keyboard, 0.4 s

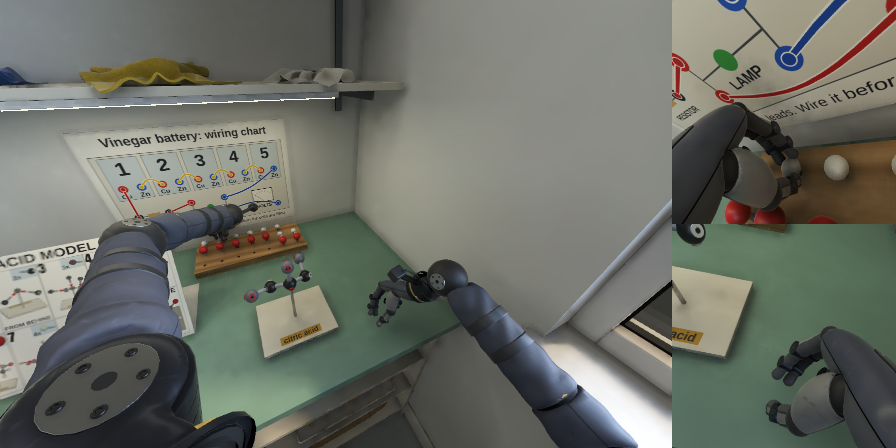R 106 522 351, -38 88 -29, -25 20 95, 22, tips 15 28 125, 23 65 126, 6 66 125, -10 40 66, -22 39 59. L -454 535 702, -24 96 11, 78 26 -57, 13, tips 15 -32 124, 24 -59 126, 6 -61 125, -10 -40 61, -21 -40 55. Base. Head 36 34. Camera 589, 0 56 83, 100 0 0

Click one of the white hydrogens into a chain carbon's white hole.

L> r15 s1 x13 ring 0 -1 -3 little -1 0 -2
